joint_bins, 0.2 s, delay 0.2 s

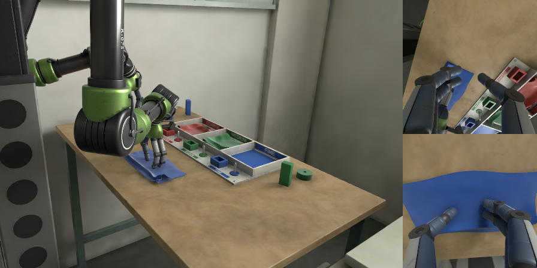R joints -40 -15 107 32 -69 124, 293 30 18, -1 -2 -100, 2 -100 2, 46, tips 0 -32 145, 12 31 146, -12 31 147. L joints -18 -33 139 -27 -76 -137, 301 200 136, 0 0 -100, 91 42 0, 28, tips 0 23 146, 12 -22 146, -12 -22 147. Torso joints 696. Base. Camera -203 -893 513, 56 75 -35, 81 -59 4

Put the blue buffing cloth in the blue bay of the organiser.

128 128 128 128 128 128 84 128 131 129 128 124 128 128 124 128 128 128 128 128 128 128 57 128 128 128 128 128 128 128 128 128 128 128 128 128
